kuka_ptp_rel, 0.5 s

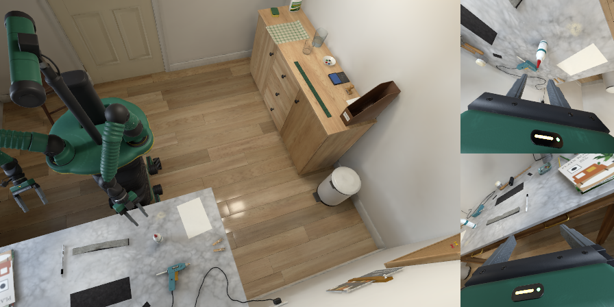R joints 97 48 -2 135 72 56 16, 231 -424 105, 80 18 -57, 1 -96 -29, 110. L joints 5 18 33 125 102 -40 -60, 522 131 260, 58 29 -76, -51 86 -6, 50. Torso joints 635. Base. Camera 930 363 1617, -41 21 -89, 32 95 7

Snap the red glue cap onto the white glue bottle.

END
